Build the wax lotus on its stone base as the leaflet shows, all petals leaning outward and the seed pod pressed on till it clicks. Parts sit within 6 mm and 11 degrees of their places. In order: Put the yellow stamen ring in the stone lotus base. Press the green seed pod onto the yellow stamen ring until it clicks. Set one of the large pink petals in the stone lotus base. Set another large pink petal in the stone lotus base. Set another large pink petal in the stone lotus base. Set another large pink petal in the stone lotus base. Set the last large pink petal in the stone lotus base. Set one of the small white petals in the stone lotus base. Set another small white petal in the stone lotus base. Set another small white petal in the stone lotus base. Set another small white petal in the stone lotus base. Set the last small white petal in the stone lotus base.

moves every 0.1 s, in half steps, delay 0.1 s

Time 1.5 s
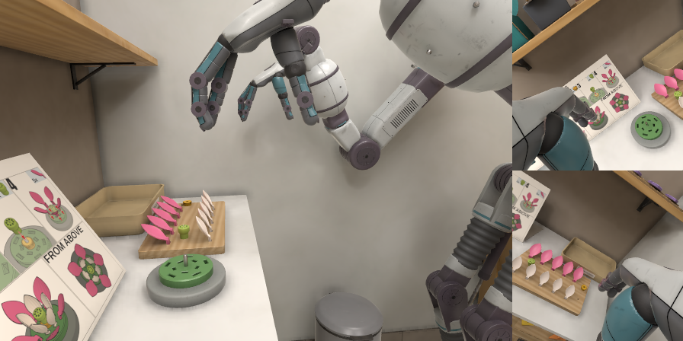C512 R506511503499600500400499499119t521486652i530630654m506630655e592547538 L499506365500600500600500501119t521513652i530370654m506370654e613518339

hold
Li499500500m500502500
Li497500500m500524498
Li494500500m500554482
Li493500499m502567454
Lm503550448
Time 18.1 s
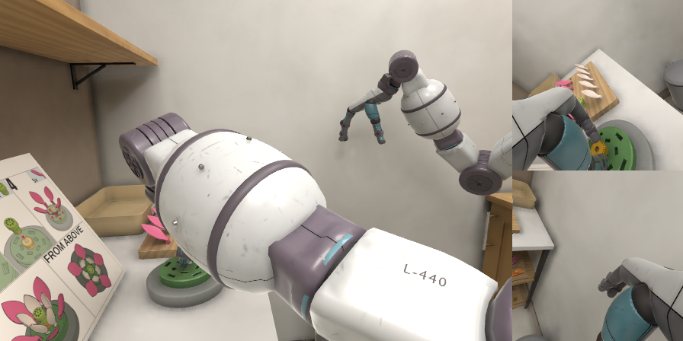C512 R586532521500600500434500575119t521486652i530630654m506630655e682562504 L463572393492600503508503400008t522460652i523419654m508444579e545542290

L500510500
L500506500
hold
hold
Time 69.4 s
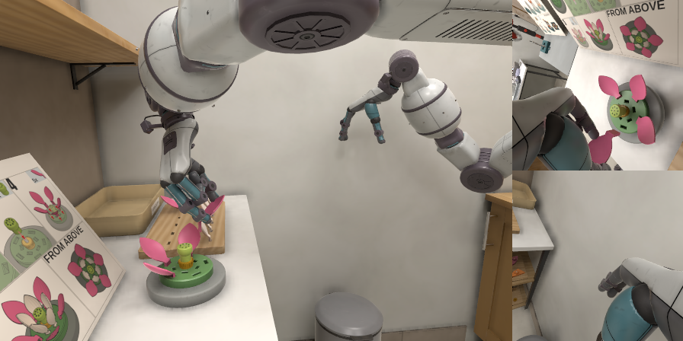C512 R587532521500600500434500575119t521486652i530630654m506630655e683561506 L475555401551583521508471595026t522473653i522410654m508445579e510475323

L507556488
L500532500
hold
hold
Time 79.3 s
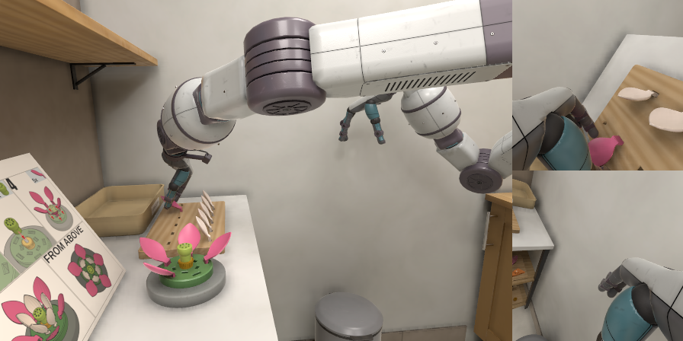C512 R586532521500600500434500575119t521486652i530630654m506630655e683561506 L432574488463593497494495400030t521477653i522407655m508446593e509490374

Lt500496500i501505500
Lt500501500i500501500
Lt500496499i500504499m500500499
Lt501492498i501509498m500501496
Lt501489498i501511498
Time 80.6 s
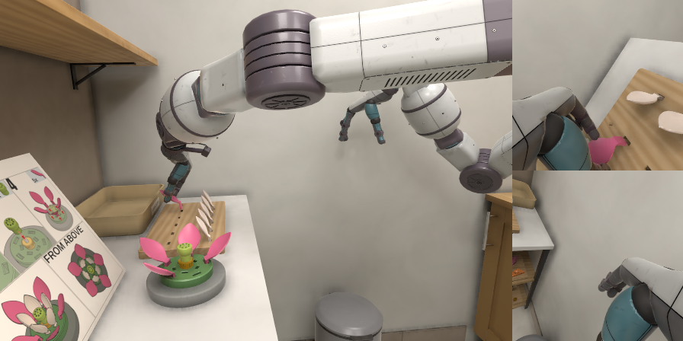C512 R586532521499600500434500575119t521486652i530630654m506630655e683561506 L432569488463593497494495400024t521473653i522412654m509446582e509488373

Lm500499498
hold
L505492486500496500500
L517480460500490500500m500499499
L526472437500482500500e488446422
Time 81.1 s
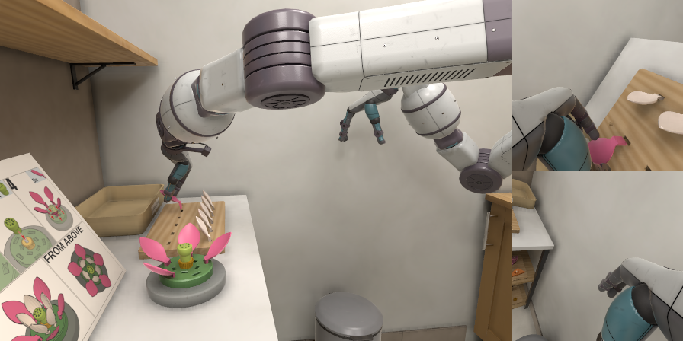C512 R586532521500600500434500575119t521486652i530630654m506630655e683561506 L433568486463593496497495400024t521473653i522412654m509445580e508485368

L530474425500470500500e492440417
L533476422500462503500e496454415
L534480423499458502500
L529478427499454502500
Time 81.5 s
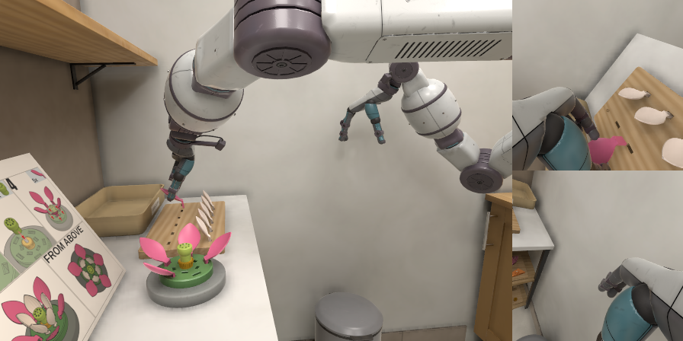C512 R586532521499600500434500575119t521486652i530630654m506630655e683561505 L438563471462592489516495401025t521473653i522412654m509444579e507476353

L527478426497450500500
L533476415497438500500
L537474406496428502500e506484455
L535470402495424504500e504486471
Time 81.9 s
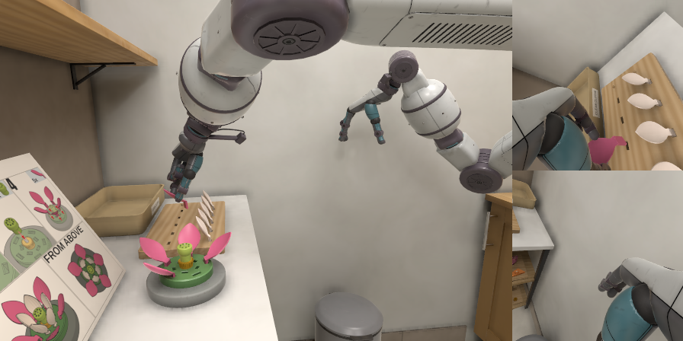C512 R586532521499600500434500575119t521486652i530630654m506630655e683561505 L447558450470592473559495419025t521473653i522412654m509444579e508472336

L533470405493422502500e503488482
L533474405493420500500e503486490
L534472403491420498500
L535472399491422498500
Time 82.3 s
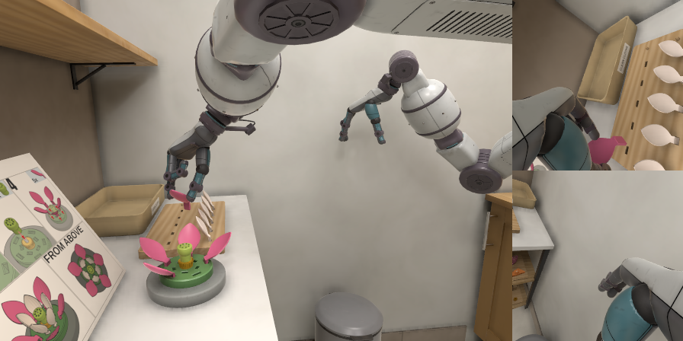C512 R586532521499600500434500575119t521486652i530630654m506630655e683561506 L454552431486591461591496458025t521473653i522412654m509444579e509470332

L534474396490422497500
L535472392490426497500e504494481
L536476390491430496500e508494466
L539490390491436496500e512504454
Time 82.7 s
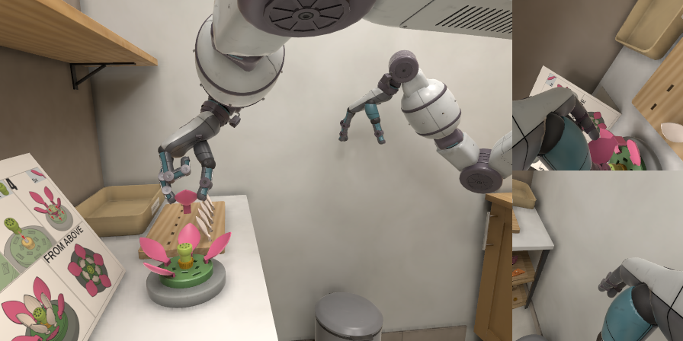C512 R586532521499600500434500575119t521486652i530630654m506630655e683561505 L462546408510589456599496514025t521473653i522412654m509444579e510469326

L538514394492446494500e512516454
L529550417494462495500
L519582444495478496500
L510580473
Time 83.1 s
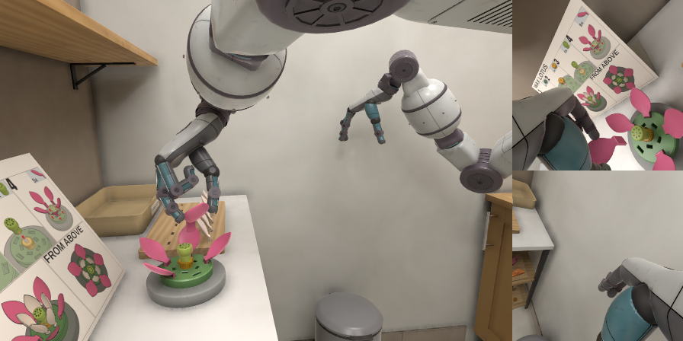C512 R586532521499600500434500575119t521486652i530630654m506630655e683561505 L471549386528588461586495551025t521473653i522412654m509444579e513472315

L504564491
L503534500
L502510501
hold
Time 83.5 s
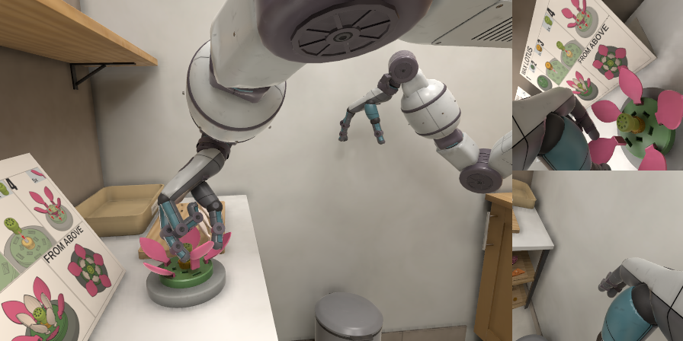C512 R586532521500600500434500575119t521486652i530630654m506630655e683561506 L472563383530587461584495554025t521473653i522412654m509444579e513477315

Lt502489498
hold
L500504500501500498500
L500508500504500498500
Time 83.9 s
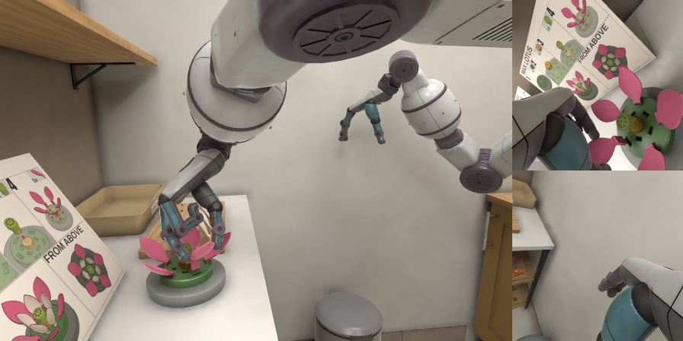C512 R586532521500600500434500575119t521486652i530630654m506630655e683561506 L472563383530587461584495554025t522473653i522412654m509444579e513477315

L500510500
L500508500
L500506500
L500504500
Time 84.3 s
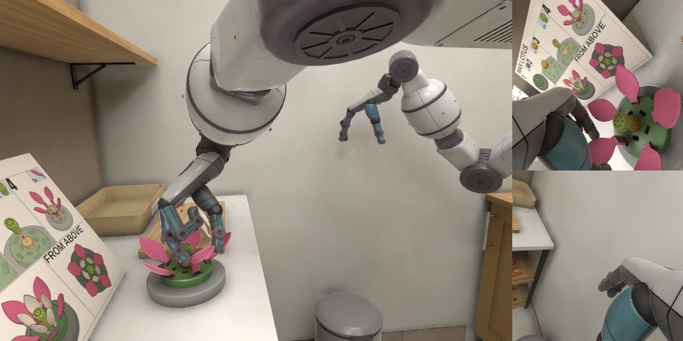C512 R586532521500600500434500575119t521486652i530630654m506630655e683561506 L472565383531588463584493554025t522473653i522412654m509444579e513477314

L500504500e498494506
L500504500
L500504500
L500506500
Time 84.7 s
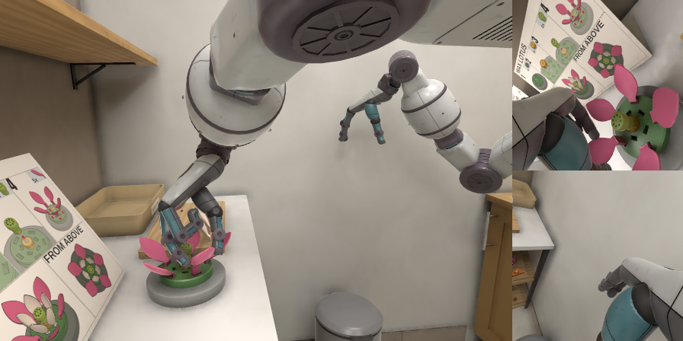C512 R586532521500600500434500575119t521486652i530630654m506630655e683561506 L472566383531587463584493554025t522473653i522412654m509444579e512476315

L500508500
L500500500
L499498502
hold
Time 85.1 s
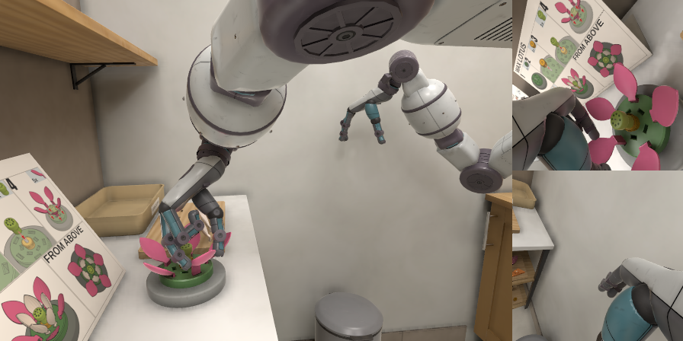C512 R586532521499600500434499575119t521486652i530630654m506630655e683561506 L472566383531588463584493554025t522473653i522412654m509444579e513477315

hold
hold
hold
L500492500
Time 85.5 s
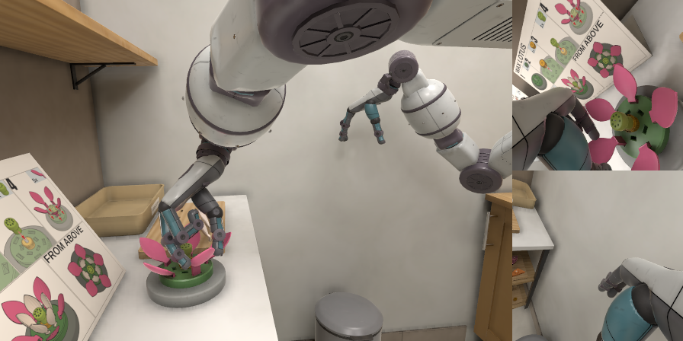C512 R586532521500600500434500575119t521486652i530630654m506630655e683561506 L472566383531588463584493554025t522473653i522412654m509444579e512477315

L500486500
L500488500
L500496500
hold
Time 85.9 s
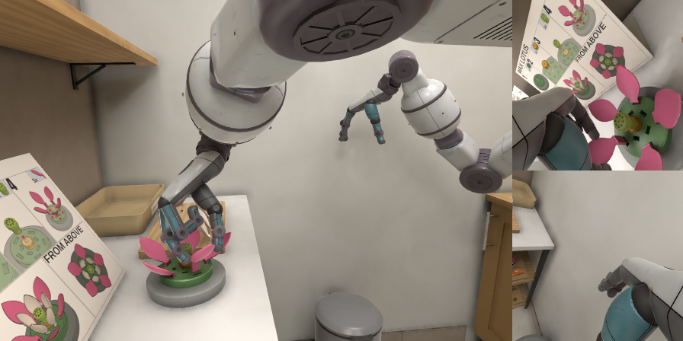C512 R586532521500600500434500575119t521486652i530630654m506630655e683561506 L472564383531588463584493554025t522473653i522412654m509444579e513476314

hold
L500502500498502499500
L500504497498504499500
L500504497498504499500
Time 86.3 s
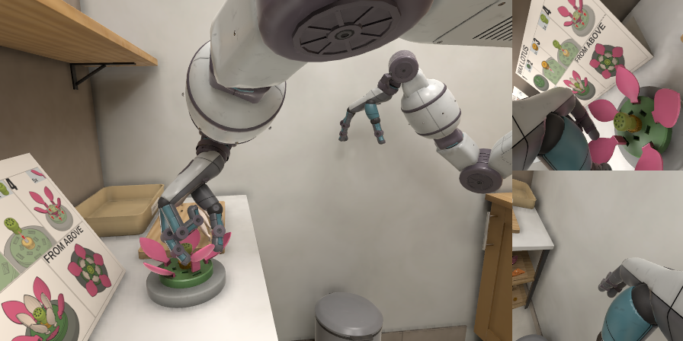C512 R586532521500600500434500575119t521486652i530630654m506630655e683561506 L472564383531587462585493553025t522473653i522412654m509444579e513476314

L500504500
L502506501
L500506500
L500504500
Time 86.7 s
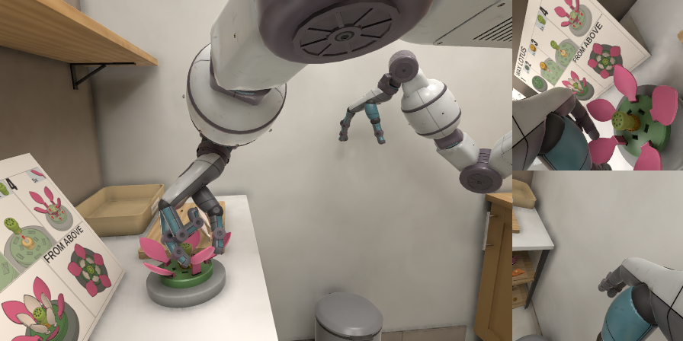C512 R586532521500600500434500575119t521486652i530630654m506630655e683561506 L472565383531587461585493552025t522473653i522412654m509444579e513477315

L500504500
L500504500
L500504500
L500506500
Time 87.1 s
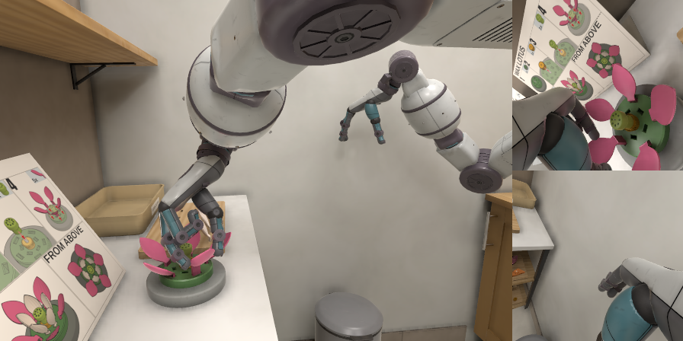C512 R586532521500600500434500575119t521486652i530630654m506630655e683561506 L472566383531587461585493552025t522473653i522412654m509444579e512477315

L500508500t500489498
L500508500
L500508500
L500508500
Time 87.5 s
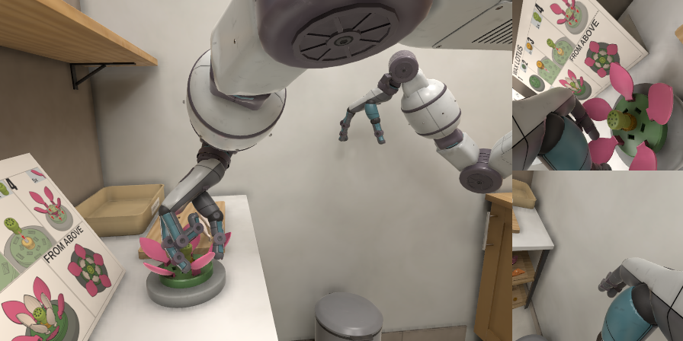C512 R586532521500600500434500575119t521486652i530630654m506630655e683561506 L472568383531587461585493552025t522473653i522412654m509444579e512477315

L500508500
L500506500
L500504500
hold
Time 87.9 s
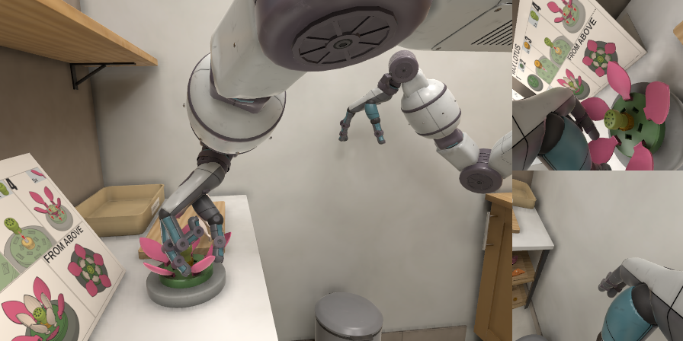C512 R586532521500600500434500575119t521486652i530630654m506630655e683561506 L472569383531587461585493552025t522473653i522412654m509444579e512478316

hold
Lt500492499i501508499
Lt500497500i500503500
Lt500501500i500499500
hold
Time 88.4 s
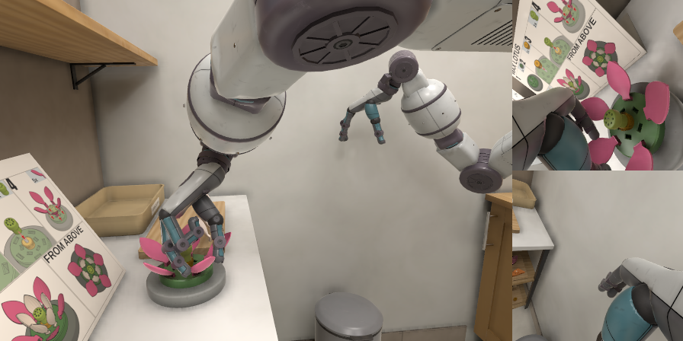C512 R586532521500600500434500575119t521486652i530630654m506630655e683561506 L472569383531587461585493552027t521474653i522410655m509444579e512478316

Lt500501500i500499500
Lt500501500
Lt500503500i499497500
Li500497500
Lm500501502
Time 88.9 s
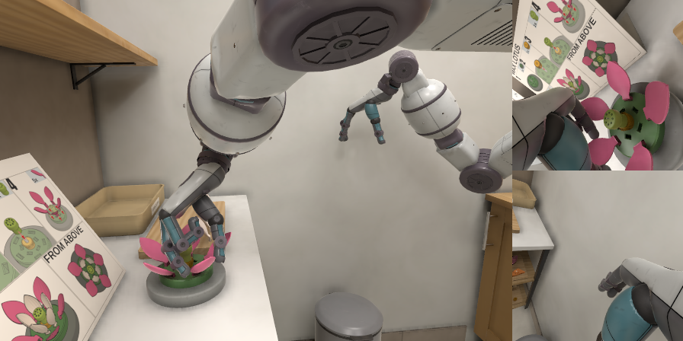C512 R586532521500600500434500575119t521486652i530630654m506630655e683561506 L472569383531587461585493552029t521476653i522409655m509444579e512478316

Lm500501507
Lt500501500i500499500m500502509
Lm500501509
Lm500500507
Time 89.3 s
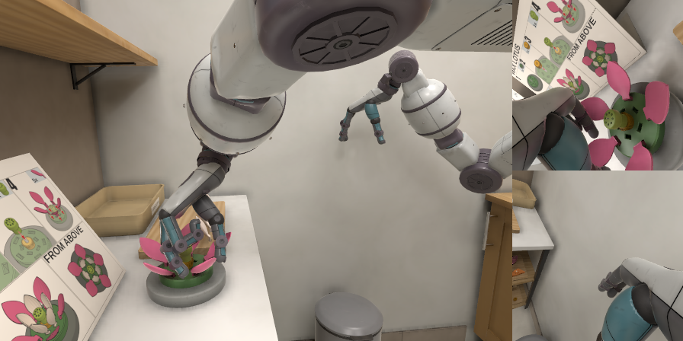C512 R586532521500600500434500575119t521486652i530630654m506630655e683561506 L472569383531587461585493552031t521477653i522406655m509446585e512478316

hold
Lm500499503
hold
hold
hold
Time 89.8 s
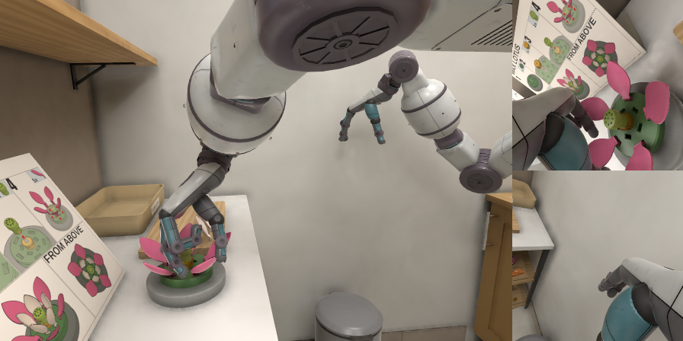C512 R586532521500600500434500575119t521486652i530630654m506630655e683561506 L472569383531587461585493552032t521478653i522406655m509445593e512478316

L500498500
hold
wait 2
L500470500
L500442500
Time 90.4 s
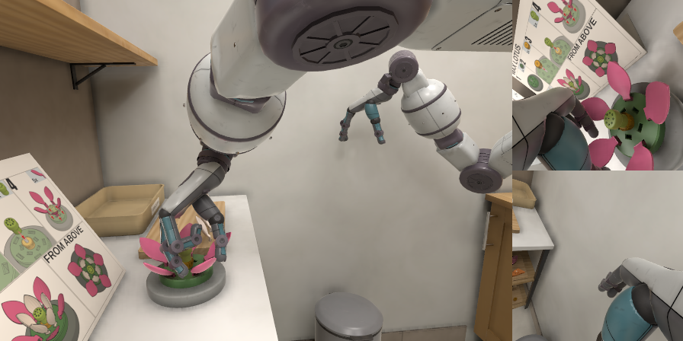C512 R586532521500600500434500575119t521486652i530630654m506630655e683561506 L472569383531587461585493552032t521478653i522406655m509445593e512478315

L500436500e505480486
L501446498e503482492
L500468500
hold
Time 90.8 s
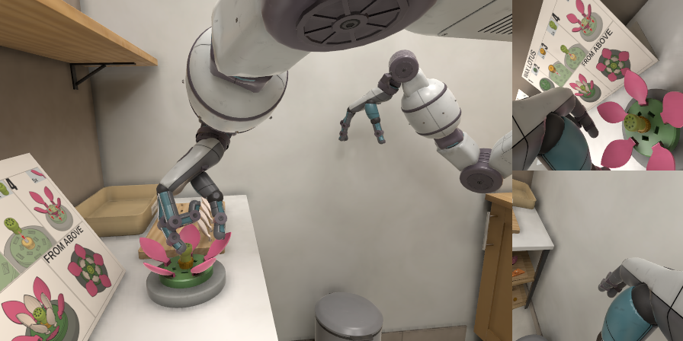C512 R586532521499600500434499575119t521486652i530630654m506630655e683561505 L472557383530587462585493552032t521478653i522406655m509445593e513474312

L499500502
hold
Lt500501500i500499500
Lt500505501i501494501m500500505
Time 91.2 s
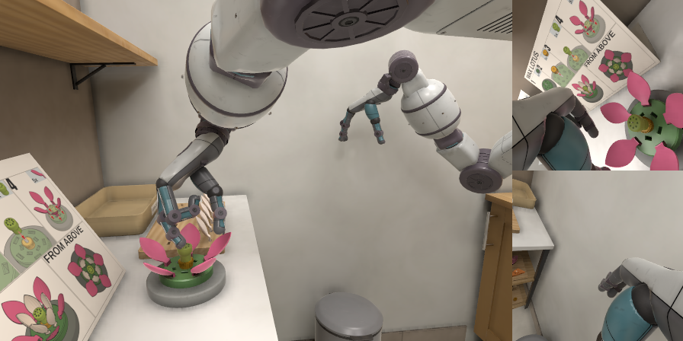C512 R586532521500600500434500575119t521486652i530630654m506630655e683561506 L472556383531587461585493552032t521478653i522406655m509445593e513474312

Lt500515502i503485502m499498523
Lt501522501i505473500m498473550
Lt500529499i508475499m500434555
Lt500522497i507484498m501435536
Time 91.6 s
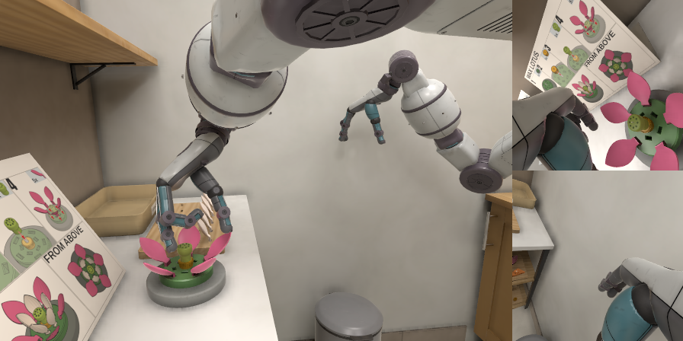C512 R586532521500600500434500575119t521486652i530630654m506630655e683561506 L472556383531587461585493552065t521495655i525384656m507435631e513474312

Li507491498m502455511
Lt500506499m502478500
Li502496499m501489500
hold
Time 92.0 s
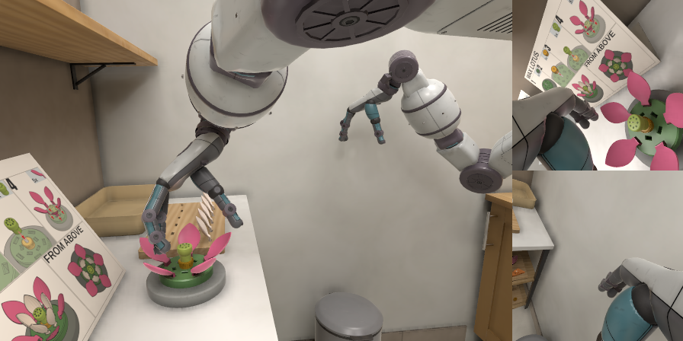C512 R586532521500600500434500575119t521486652i530630654m506630655e683561506 L472556383531587461585493552119t521514652i534371654m509372655e513474312

hold
hold
L494488528504502501500t500492502i500503501m500503500
L488476561513508499500t500488502i500506501m500506500
L482482589527516497500t500486501i500509501m500509500
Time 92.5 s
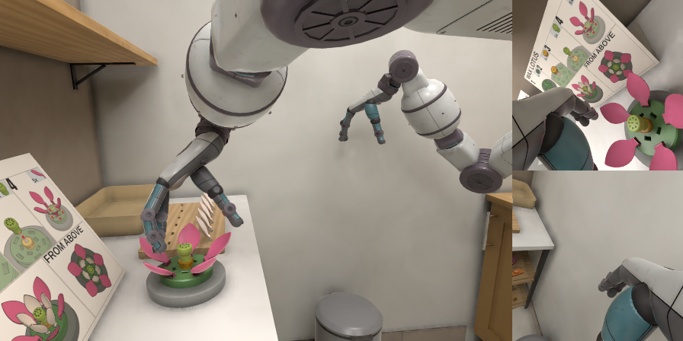C512 R586532521500600500434500575119t521486652i530630654m506630655e683561506 L472555385530587462585493551119t521513652i533370654m509370655e513474314

L477494605540524497500t500488500i500510500m500511500e495490516
L474502613549530494500t500490500i500510500m500511500
L474504613553530489500t500490500i500510500m500511500
L473514607548526488500t500489500i500510500m500511500
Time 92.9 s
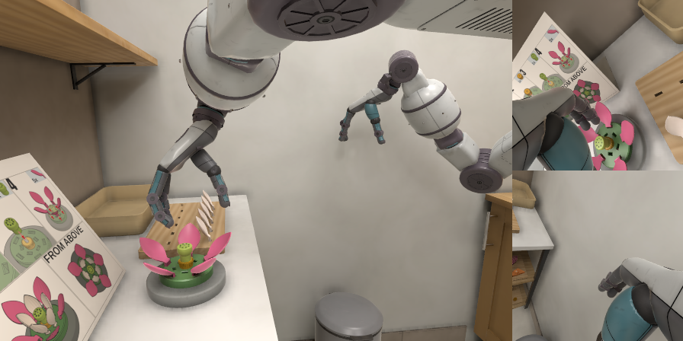C512 R586532521500600500434499575119t521486652i530630654m506630655e683561506 L467553408529594481592478532093t521497653i533383655m509383654e511472319

L474520603542522491500t500489500i500511500m500511500
L483532574526514495500t500489500i500511500m500511500e493508527
L489540542t500491500i500511500m500511500
L497526518t500492500i500511500m500511500
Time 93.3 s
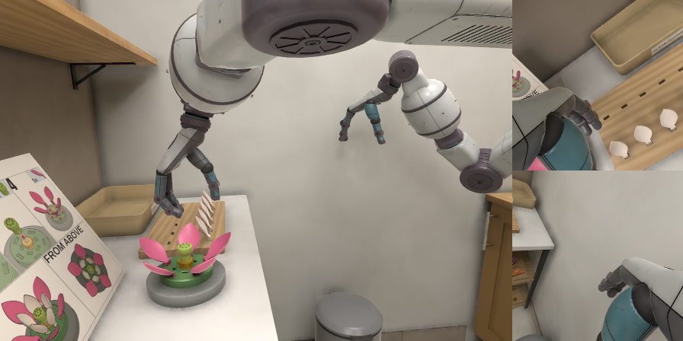C512 R586532521500600500434500575119t521486652i530630654m506630655e683561506 L462557429535594501593465509067t521484653i533396655m509396655e510475324

L500510503t500492500i500511500m500511500
Lt500492500i500511500m500511500
Lt500491500i500511500m500511500
Lt500490500i500511500m500512500
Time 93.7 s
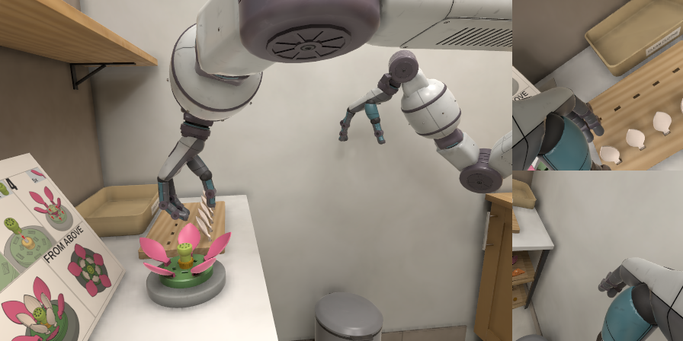C512 R586532521500600500434499575119t521486652i530630654m506630655e683561506 L462561432535594503593465508043t521474653i533410655m509410655e509476326

Lt500491500i500506500m500505500
L500504500t500496500i500505500m500505500
L500520503t500501500i500502500m500501500
L499536504498498499500t500497499i500504499m500504499
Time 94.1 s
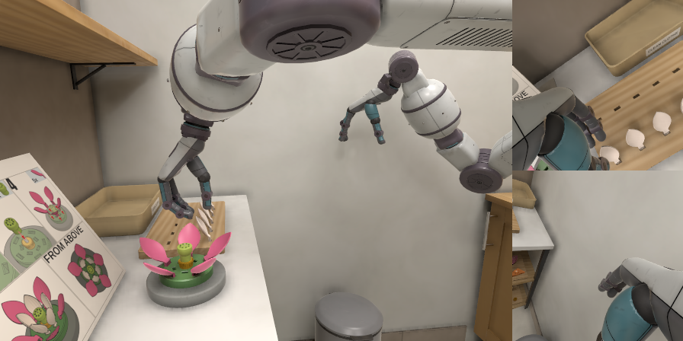C512 R586532521500600500434500575119t521486652i530630654m506630655e683561506 L462561432535594503593465508023t522464654i533421655m509420655e509477327

L499538504t500498500i500501500m500501500
L500532503
L500518500
hold
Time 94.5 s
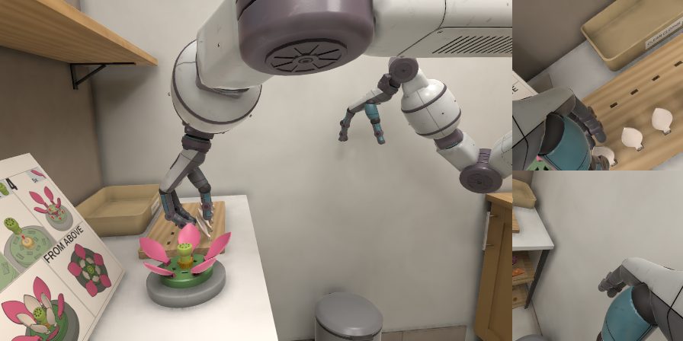C512 R586532521500600500434500575119t521486652i530630654m506630655e683561506 L462569433535594502593465510020t522462653i533422655m509422654e509479329

hold
hold
Lt500498500i500503500m500502500
Lt500494500i500506500m500505500
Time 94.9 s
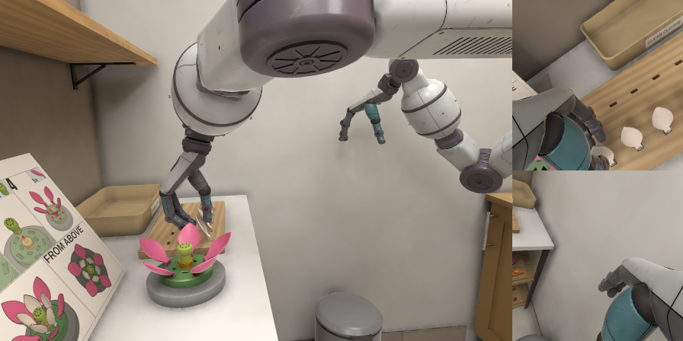C512 R586532521500600500434500575119t521486652i530630654m506630655e683561506 L462569433535594502593465509020t522462654i533422655m509422655e509479329

Li500506500m500505500
Lt500494500i500507500m500506500
Lt500495500i500507500m500506500
Lt500495500i500507500m500506500
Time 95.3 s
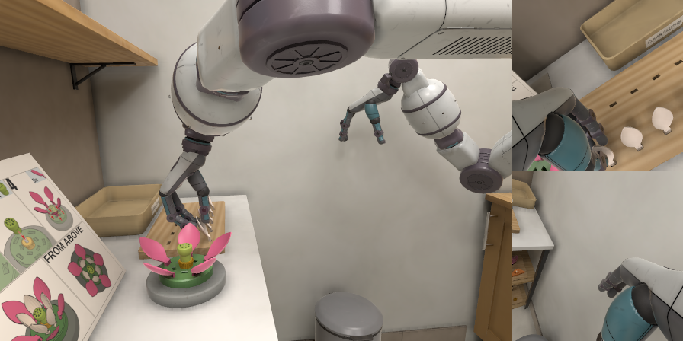C512 R586532521500600500434500575119t521486652i530630654m506630655e683561506 L462569433535594502593465509007t522456654i534429655m509428655e509479329

Lt500495499i500505499m500506499
hold
Lt500494498i499504498m500502499
Lt501489496i499506498m499503498
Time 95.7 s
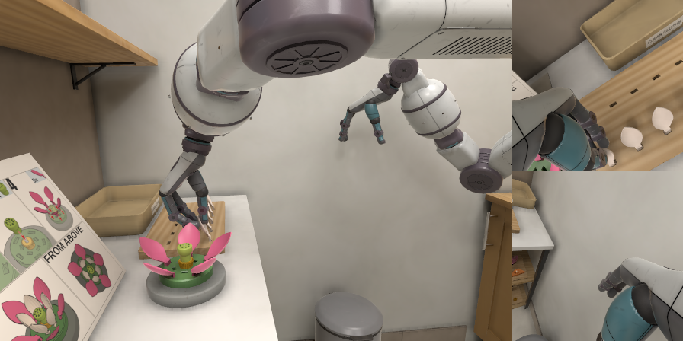C512 R586532521500600500434500575119t521486652i530630654m506630655e683561506 L462569433535594502593465510000t522453654i534434655m509433655e509479329

Lt501485495i498508497m499505497
L500492500
L500484500i498508497
L497476500
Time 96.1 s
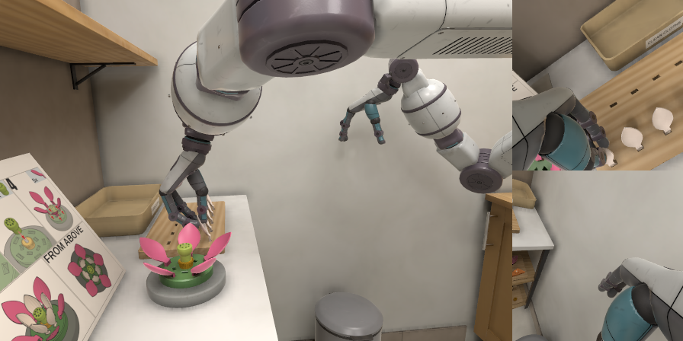C512 R586532521500600500434500575119t521486652i530630654m506630655e683561506 L462568433535594502593465510000t521452653i534434655m509433654e509479328

L497476500
L500484500
L500496500
hold
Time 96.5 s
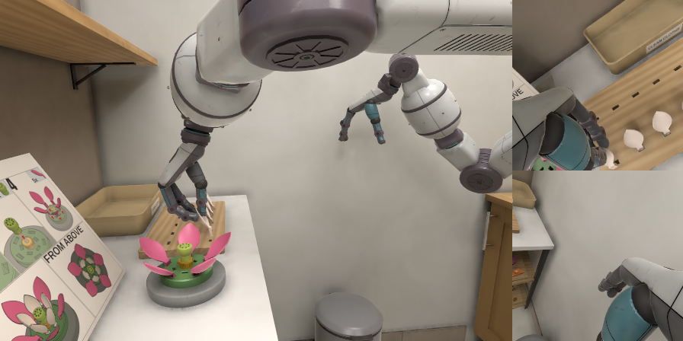C512 R586532521500600500434500575119t521486652i530630654m506630655e683561506 L462564432535594502593465510000t521451653i534434655m509433654e509478328

hold
L499472494e501484496
L496442485
L491426461500496503500
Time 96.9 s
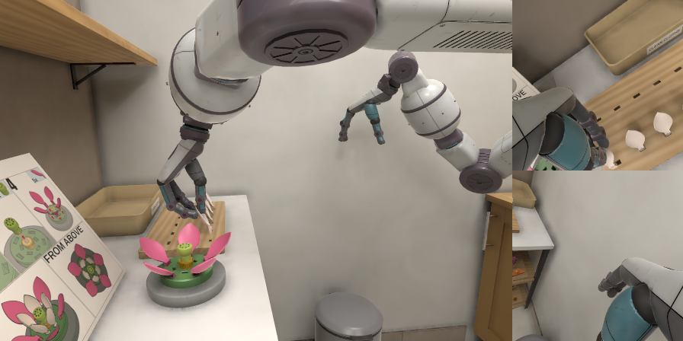C512 R586532521500600500434500575119t521486652i530630654m506630655e683561506 L461558431535594502593465510000t521451653i534434655m509433654e509475326

L486428435500490507500
L479440415500482510500
L476454405501478513500
L475468399499478514500
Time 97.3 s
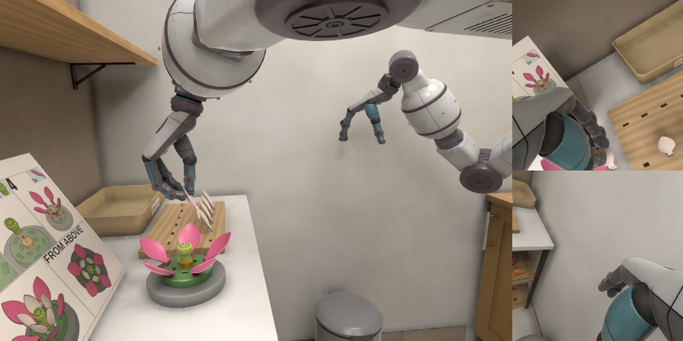C512 R586532521499600500434500575119t521486652i530630654m506630655e683561506 L457546417528596506594471519000t521451653i534434655m509433654e513474315

L474476397498478513500e531502424
L474492397496482512500e532504429
L477512403496486509500
L491548438
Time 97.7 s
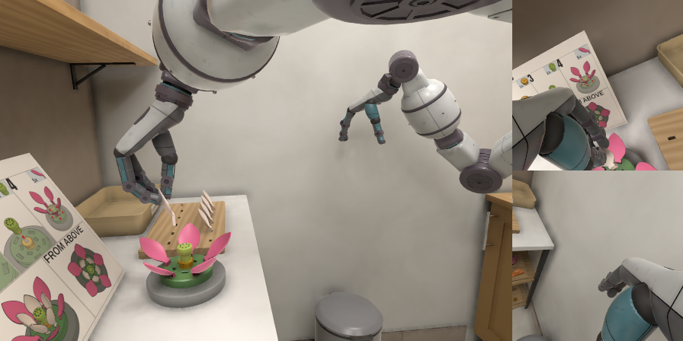C512 R586532521499600500434500575119t521486652i530630654m506630655e683561506 L451542394517598509592481533000t521451653i534435655m509433654e520475297

L502572477499498502500
L510572500
L514552508
L511526506
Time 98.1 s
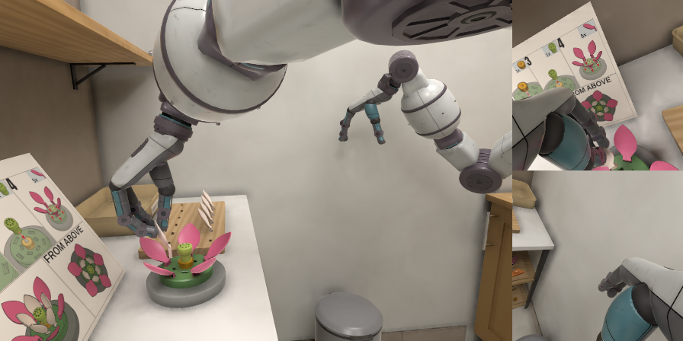C512 R586532521500600500434500575119t521486652i530630654m506630655e683561506 L452556389516598508592482535000t521451653i534435655m509433654e522478293

L504508501
Lt503488496i497509497
hold
hold
